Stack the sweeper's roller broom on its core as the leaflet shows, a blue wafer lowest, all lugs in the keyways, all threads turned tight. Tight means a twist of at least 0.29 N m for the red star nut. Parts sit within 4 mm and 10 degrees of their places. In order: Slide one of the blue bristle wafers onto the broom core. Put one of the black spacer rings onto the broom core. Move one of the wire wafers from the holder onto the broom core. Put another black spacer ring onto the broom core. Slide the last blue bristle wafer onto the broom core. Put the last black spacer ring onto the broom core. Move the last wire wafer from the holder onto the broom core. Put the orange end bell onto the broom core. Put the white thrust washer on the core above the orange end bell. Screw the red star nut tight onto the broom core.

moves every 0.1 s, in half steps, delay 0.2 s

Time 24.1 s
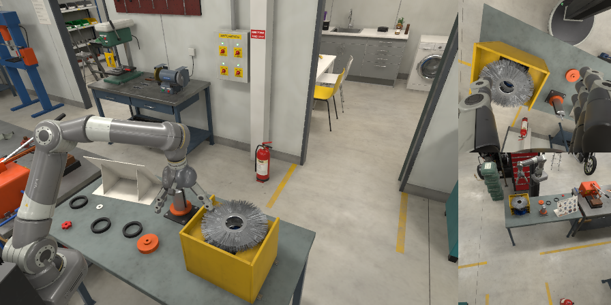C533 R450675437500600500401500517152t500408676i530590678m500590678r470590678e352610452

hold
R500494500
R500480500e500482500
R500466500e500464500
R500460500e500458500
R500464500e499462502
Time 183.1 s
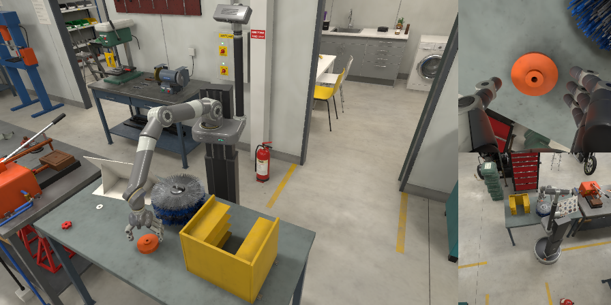C533 R381780493499600500600501510123t500425676i530572678m500572678r470573678e406654571

R499514502
R501526503501500498500
R502534501
R500536500
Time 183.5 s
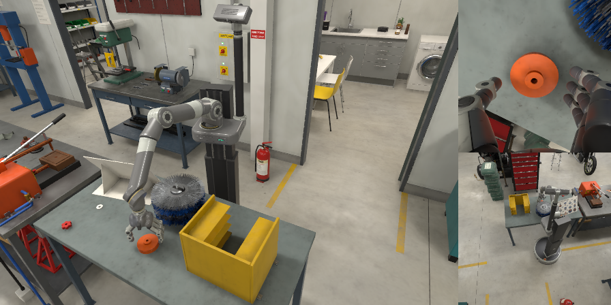C533 R381783494499600500600501510123t500425676i530572678m500572678r470573678e405656570

R500532500498500499500
R500520500
R500510500
R500504500
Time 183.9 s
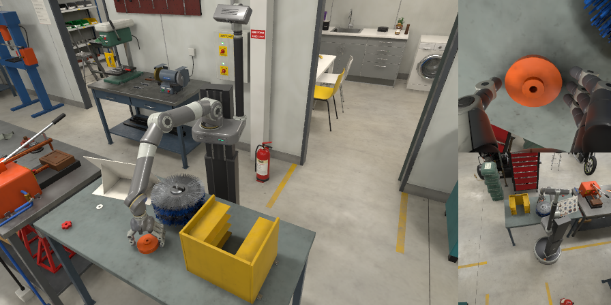C533 R381790494500600500600500510123t500425676i530572678m500572678r470573678e404661569

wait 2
Rt500503500i500496500m500495500r500495500
Rt500504500m500494500
Ri500495500m500494500r500495500
Rt500503500i500495500m500494500r500494500
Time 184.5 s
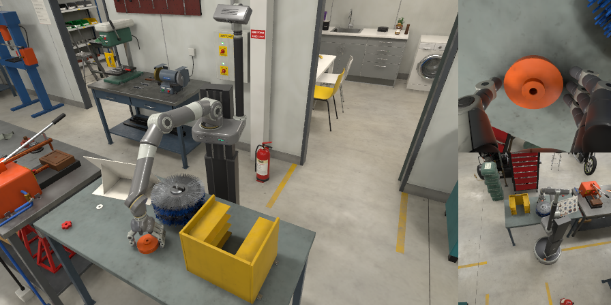C533 R381790494500600500600500510120t500427676i530570678m500570678r470570678e404662569

Rt500503500i500495500m500494500r500494500
Rt500503500i500495500m500494500r500494500
Rt500504500i500495500m500494500r500494500
Rt500504500i500495500m500494500r500494500
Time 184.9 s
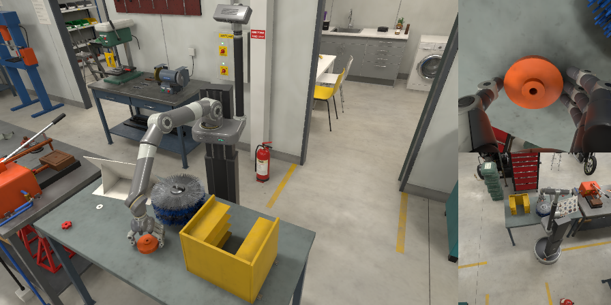C533 R381790494500600500600500510108t500430676i530564678m500562678r470563678e404662569

Rt500505500i500495500m500499500r500494500
Rt500505500i500495500r500494500
Rt500500501i500495500r500494500
Ri500495500r500495500
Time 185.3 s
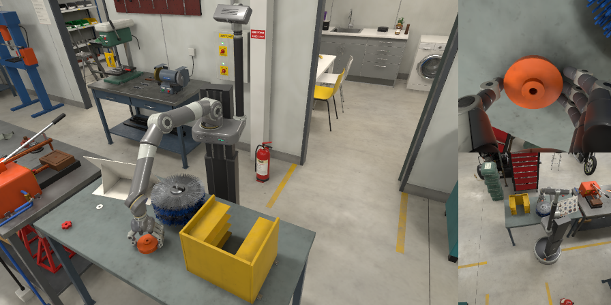C533 R381790494500600500600500510104t500433675i530559678m500560678r470557678e404662569

Rt500499500i500495500r500495500
Ri500495500r500500501
Ri500495500
Ri500495500r500501500
Rt500510501i500498500m500496501r500497500
Rt500522500i500493499m500491500r500491499
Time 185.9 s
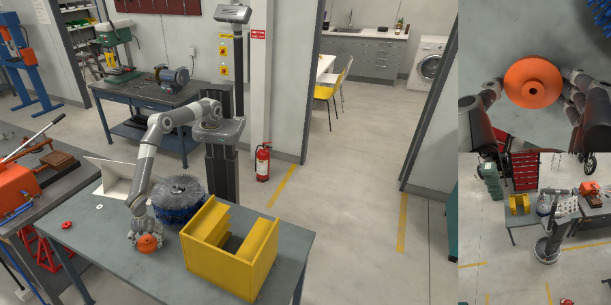C533 R381790494500600500600500510104t500433676i530551678m500560678r470553678e404662569

Rt500531498i500488499m500486500r500486499
Rt500532498i500485499m500484500r500485499
Rt500532497i500483498m500482499r500483498
R500492500
R500484500
R501464498
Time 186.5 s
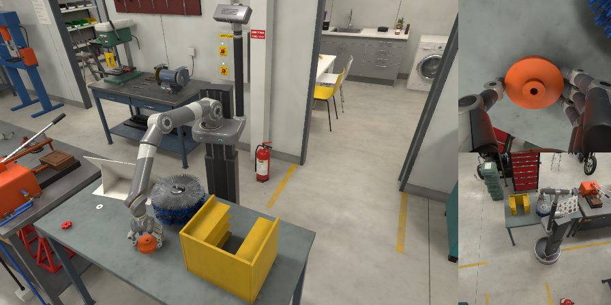C533 R381790494500600500600500510100t500437676i530551678m500560678r470552678e404662569

R504446497
R507424495
R512410495e505446513
R517400497
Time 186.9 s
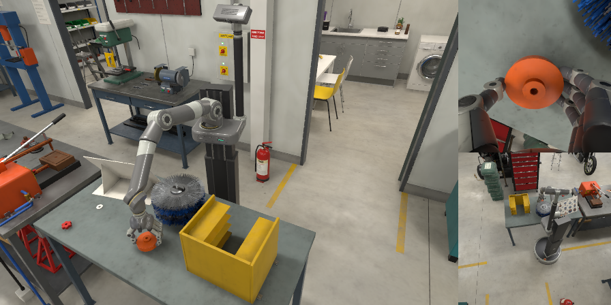C533 R381782493500600499600500510100t500437676i530551678m500560678r470552678e405653571

R521398503
R525398512
R529402523
R531408537
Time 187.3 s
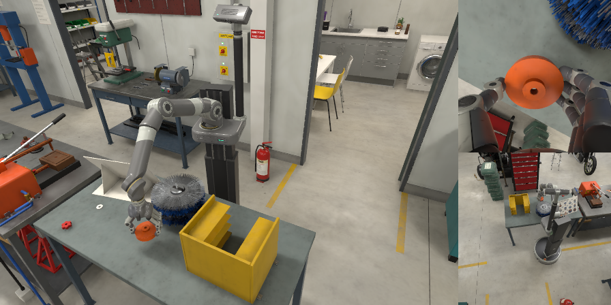C533 R386757494500600499600501510100t500437676i530551678m500560678r470552678e408638577

R534414550
R537424560
R542434569
R542444578
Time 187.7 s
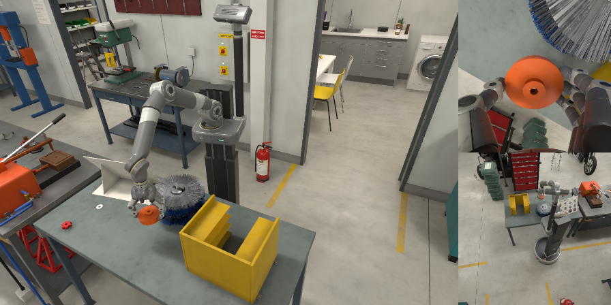C533 R392741502499600499600501510100t500437676i530551678m500560678r470552678e413619588

R544454584
R544464588
R546472589
R547480592
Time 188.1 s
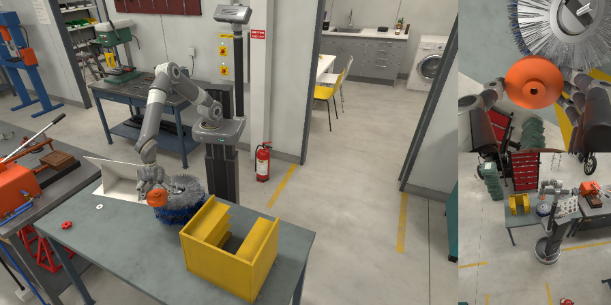C533 R402729523499600499600501510100t500437676i530551678m500560678r470552678e421603603

R547488592
R542494583
R536496569
R524498547
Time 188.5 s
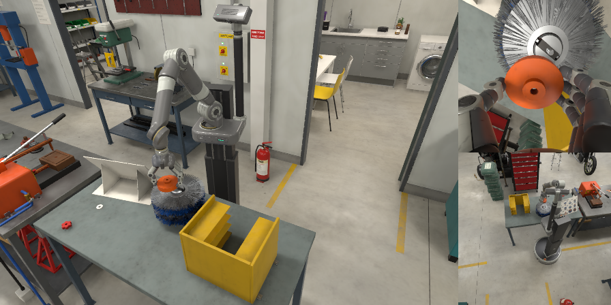C533 R411726540499600499600501510100t500437676i530551678m500560678r470552678e430593616

R513498528
R505498512
R501498503
hold
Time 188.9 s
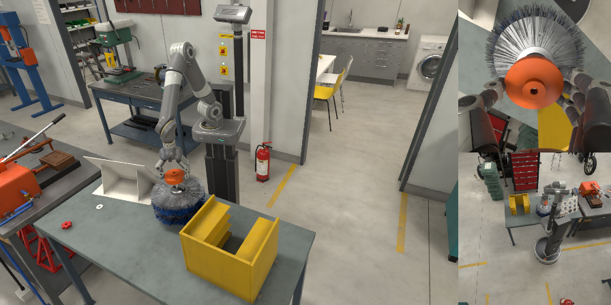C533 R416726550499600499600501510100t500437676i530551678m500560678r470552678e434590621

hold
R502504501
R500512500
R500520500
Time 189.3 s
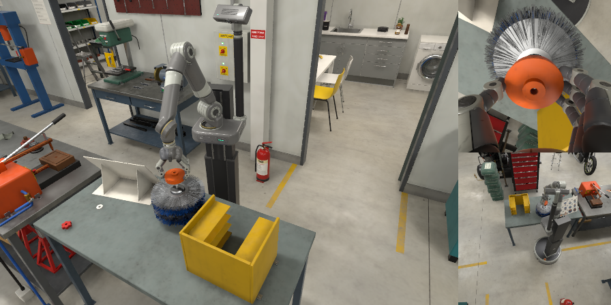C533 R416726550500600500600500510100t500437676i530551678m500560678r470552678e434590620

R500526500502500501500
R499530502
R500532500
R500534500
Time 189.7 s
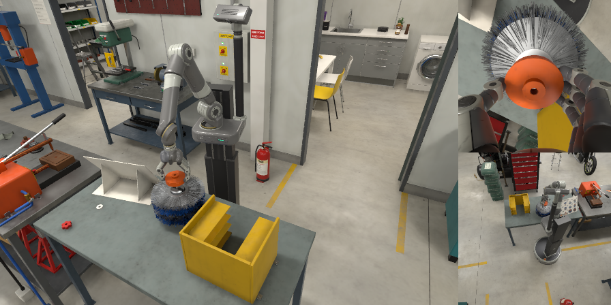C533 R416733550500600501600500510100t500437676i530551678m500560678r470552678e431593617

R500534500
R500534500
R500532500
R502526501
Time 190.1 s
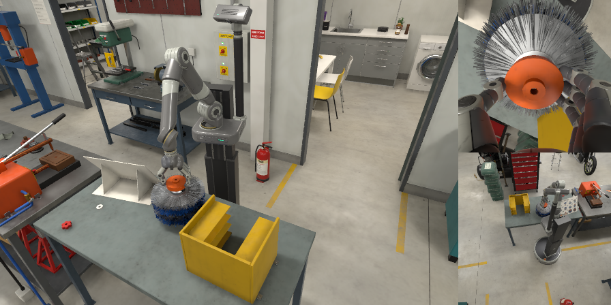C533 R416741550500600501600500510099t500437676i530551678m500560678r470552678e427596611

R502518501
R500510500
R500504500
hold
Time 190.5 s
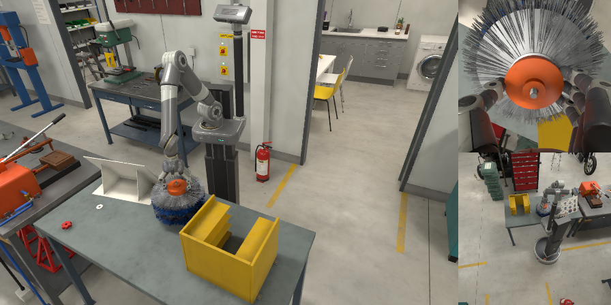C533 R416746550500600501600500510099t500437676i530551678m500560678r470552678e425598608

hold
hold
R500500500t500528499i500488500m500485500r500488500
Rt500513504i500504502m500496503r500504502
Rt500490505i500539499m500514504r500538499
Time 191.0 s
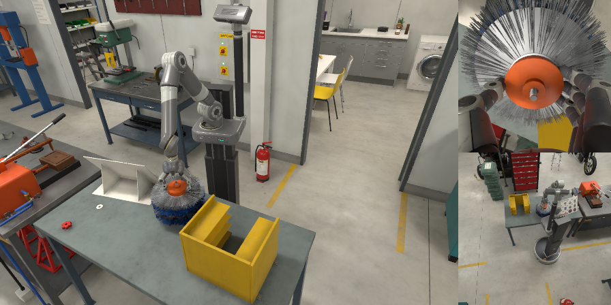C533 R416747550500600500600500510100t500437676i530551678m500560678r470552678e425598608

Rt500474501i500560488m500521502r500559487
Rt500470497i500554484m500526498r500553484
Rt500481497i500537481r500537481
Rt500492498i500518487r500519487
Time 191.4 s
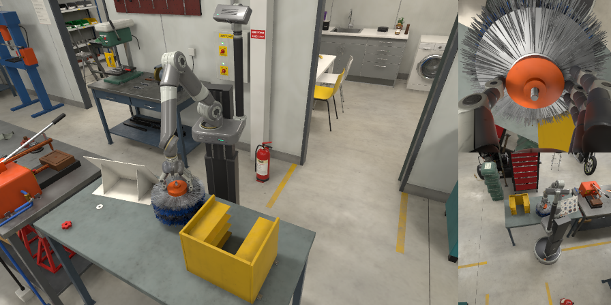C533 R416747550500600500600500510139t500418679i530605671m500581681r470605671e425598608

Rt500496499i500511491r500511491
Rt500496499
R500494500t500506499m500492500r500502498
R500484500t500511500m500489500
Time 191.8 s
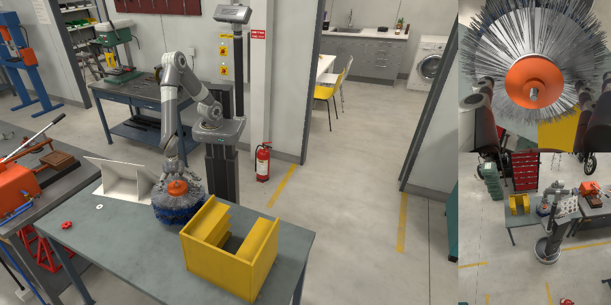C533 R416747550500600500600500510152t500409677i530623658m500590678r470623658e425598608

R498468504499502497500t500510499m500489499
R493450510498504495500t500509499m500490499
R479440516497510492500t500507499m500490499
R459438520496518489500t500507500m500488500
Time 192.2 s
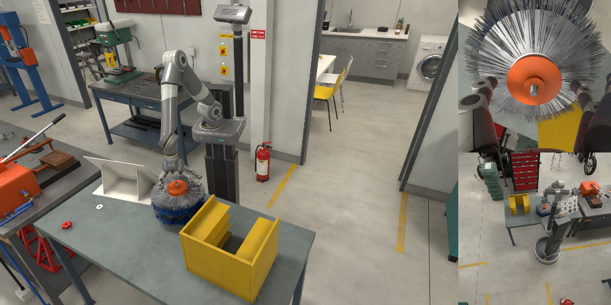C533 R415740551501600500600499508133t500420676i530624657m500576678r470624657e427595614

R435450519496524489500t500507499m500488500
R413472520498528490500t500507499m500487500
R400492513499530493500t500507499m500488500
R395506509500532496500t500508500m500488500
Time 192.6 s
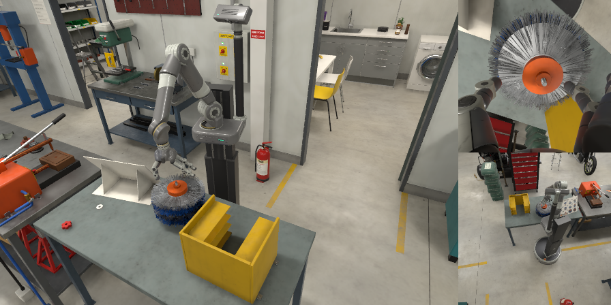C533 R404729554507600496600493494113t500427676i530624657m500563678r470624657e425592623

R395518505501530498500t500509500m500488498
R396524503502530501500t500510500m500488493
R396528503501530503500t500510500m500488488
R396532503503528504500t500510500m500489485
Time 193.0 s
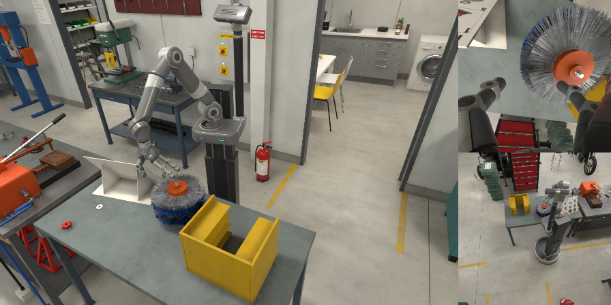C533 R381731556510599495595489471089t500436676i530624657m500548677r470624657e414599621

R398534504503526504500t500510500m500495492
R402538501502526505500t500510499m500497494
R401540503502528505500t500512491
R403540504502528505500t500512487
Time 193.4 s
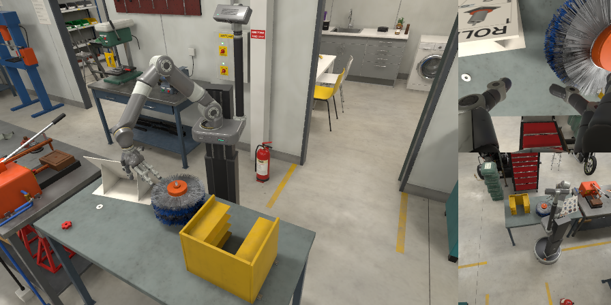C533 R358739556507600495586491451065t500447676i530624657m500536663r470624657e402608617

R402542505503526504500t500511484
R403544506503526504500t500509496i500498502m500493498r500498502
R405548507502528505500t500498501i500501500m500500499r500501500
R405548507504528506500t500500498m500501500
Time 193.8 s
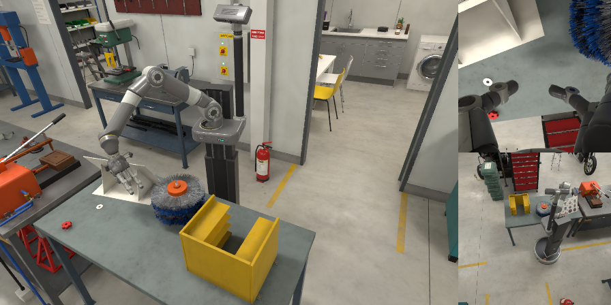C533 R333749557505600496572494431047t500463661i530624657m500534660r470624657e391622612

R405548512505526504500t500502498i500499501m500497499r500499501
R406550514503526504500t500507499i500495504m500488496r500495504
R409554518501528503500t500499499i500501499m500502501r500501499
R413556520501526503500t500498498i500504496
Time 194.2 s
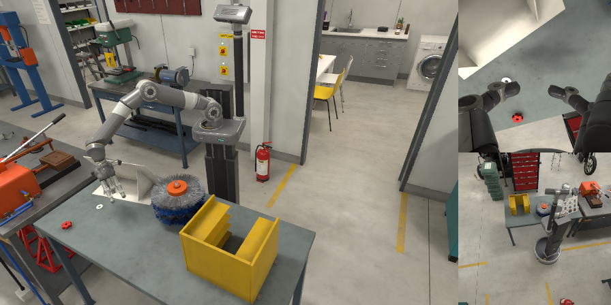C533 R314759559502600499558497419044t500464660i530623659m500531659r470623658e381640607

R421558521503524504500t500497497i500503497r500505496
R432562520503522504500i500505496r500504496
R450564516501516503500m500501500r500502498
R471562510498508504500i500505496
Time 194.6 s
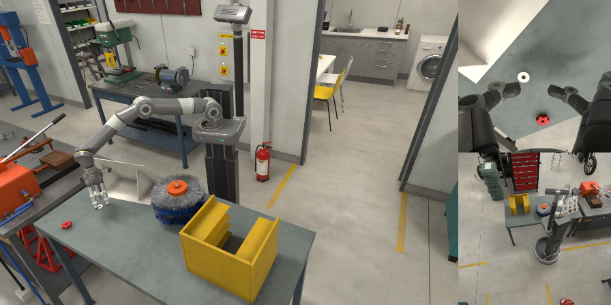C533 R296772564502600500541500409047t500464659i530620661m500534660r470623659e373665606

R484550506498504504500i500504496
R493532501i500502498
R498518499
hold
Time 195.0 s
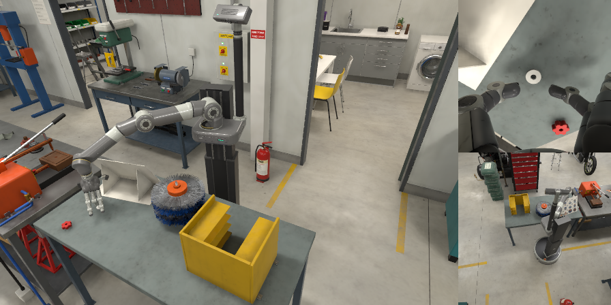C533 R290784566501600500535500406048t500463658i530624658m500534660r470624657e372679606

hold
hold
R501506498
R501512498
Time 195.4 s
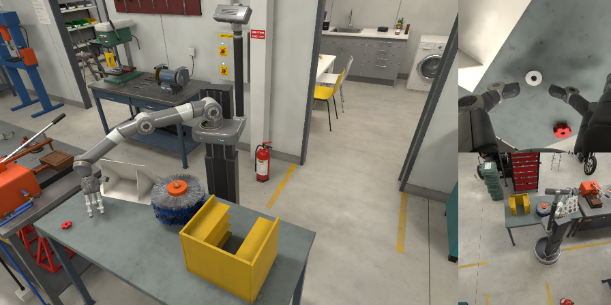C533 R290785566500600500535500406048t500463658i530625657m500534660r470624657e372679606

R500520500
R498526499
R500530500
R500530500
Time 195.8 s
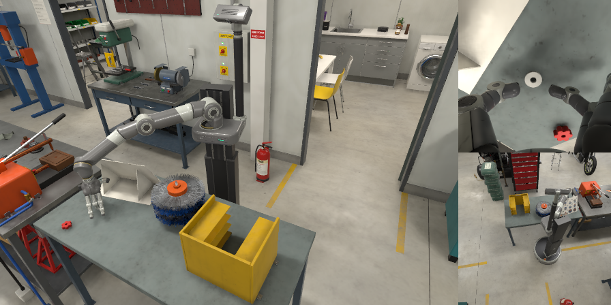C533 R290789566500600500535500406048t500463658i530625657m500534660r470624657e372684606

R498524499
R500516500
R500508500
R500504500
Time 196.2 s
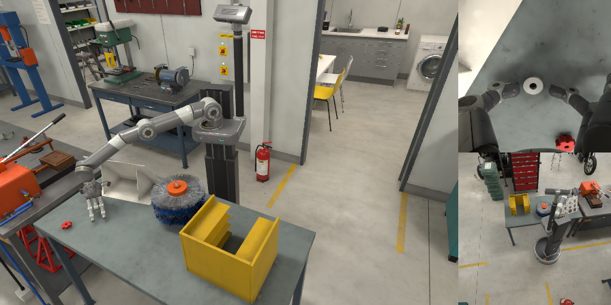C533 R290795566501600500535500406048t500463658i530625657m500534660r470624657e372690606

hold
R500500500502500501500
hold
R500500500
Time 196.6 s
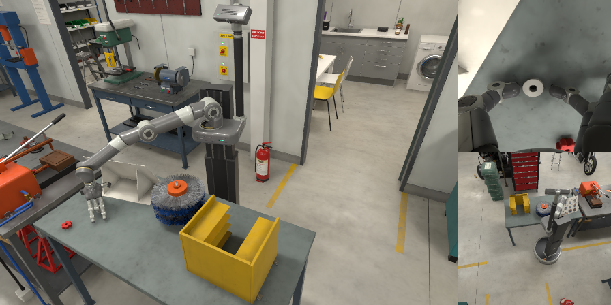C533 R290795566500600500535500406048t500463658i530625657m500534660r470624657e373691606

hold
Rt500504500m500496500
Rm500495500
Rt500504500m500495500
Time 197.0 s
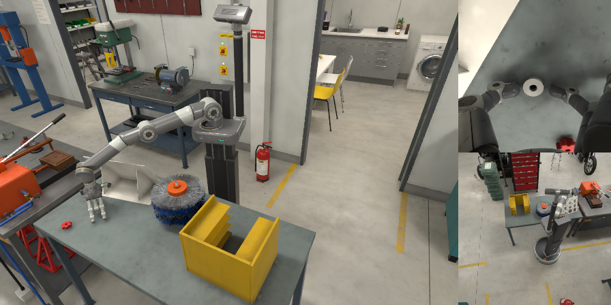C533 R289795566500600501535501406048t500463658i530625657m500534660r470624657e373691606

Rt500505500m500495500
Rt500506500m500495500
Rm500495500
Rt500504500m500495500
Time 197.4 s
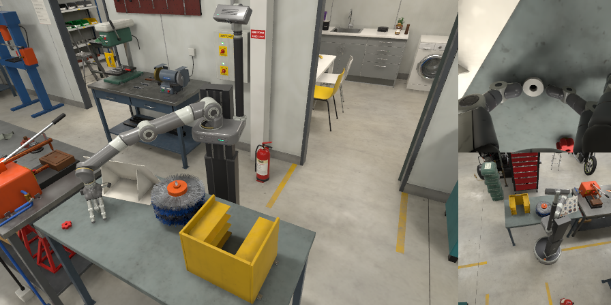C533 R289796566500600501535501406037t500468658i530625657m500528660r470624657e373691606

Rt500503500m500495500
Rt500499499m500498499
Rt500501498i500495504m500496497r500495504
Ri500493506r500493506
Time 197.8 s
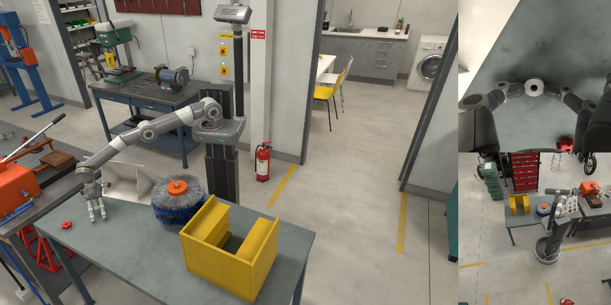C533 R289795566500600501535501406030t500472659i530625657m500525661r470624657e373691606

R500498500t500504499i500493506m500495499r500493506
R500494500i500492506r500492506
R500488500i500492506r500492506
R502480501i500492506m500495498r500492506
